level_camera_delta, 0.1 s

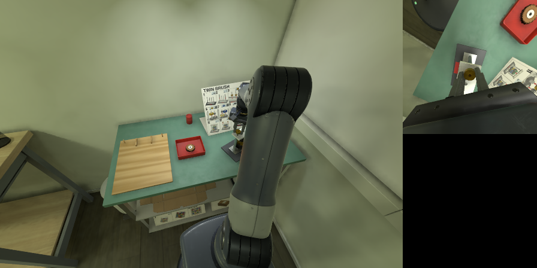R 189 545 547, 0 100 -1, -91 0 41, 26. Base. Head -16 46. Camera 1543, 0 72 69, 100 0 0

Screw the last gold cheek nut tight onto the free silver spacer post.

R500503500500500500490 E499500
